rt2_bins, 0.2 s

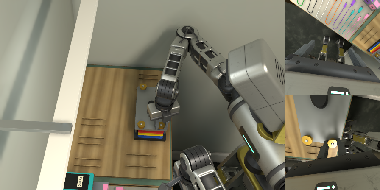R 275 -287 921, 0 -1 -100, -100 -1 0, 28. L 347 75 1075, 0 0 -100, 0 -100 0, 110. Base. Camera 655 486 2103, -23 -60 -76, -95 31 4

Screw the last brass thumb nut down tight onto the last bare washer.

0 128 128 128 128 128 44 255 128 128 128 128 128 128 0 128 128 128
